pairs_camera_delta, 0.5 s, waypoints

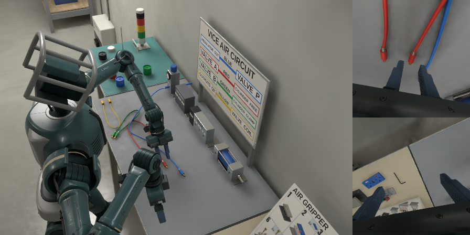R -56 273 1151, 12 73 67, -22 -64 74, 110. L -56 185 1658, 21 93 30, 87 -32 37, 30. Base. Camera 1269, 1 -76 -65

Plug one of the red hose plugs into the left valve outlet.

R: position x=+0 y=+0 z=+0 | L: position x=+1 y=+24 z=+18 rotation rx=+0.4 ry=-0.3 rz=-0.3 | base forward=+0 left=+0 turn_left=+0.0
